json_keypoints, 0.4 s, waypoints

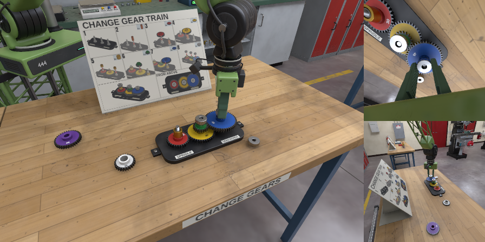R 918 -49 920, 0 0 -100, -35 94 0, 30. Base. Camera 1048 -540 1279, -37 70 -61, 89 45 -2
{"arm": {"points": [917.2, -49.5, 1039.8, 926.4, -72.8, 919.8, 909.0, -25.9, 919.8]}, "base": [0.0, 0.0, 0.000]}

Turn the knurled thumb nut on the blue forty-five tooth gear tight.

{"arm": {"points": [916.1, -49.2, 1039.9, 921.0, -78.9, 920.0, 912.3, -19.4, 919.9]}}
